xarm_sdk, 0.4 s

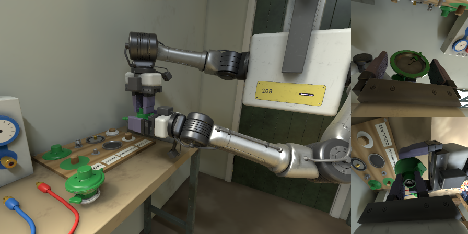R 457 -357 174, 0 0 -100, -5 100 0, 26. L 457 -355 141, 5 -100 0, 100 5 0, 94. Base. Camera 842 -6 294, -82 -51 -27, -53 84 4
right.set_servo_cartesian([456.5, -357.2, 174.3, 179.9, 0.1, -177.2])
right.set_gripper_position(235)
left.set_servo_cartesian([456.5, -354.9, 141.3, 169.0, 89.8, 81.8])
left.set_gripper_position(850)
base.move(0.0, 0.0, 0.0)

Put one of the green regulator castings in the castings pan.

right.set_servo_cartesian([457.9, -368.3, 175.5, 179.8, 0.2, -177.1])
right.set_gripper_position(0)
left.set_servo_cartesian([456.1, -331.2, 140.8, 169.6, 89.9, 82.4])
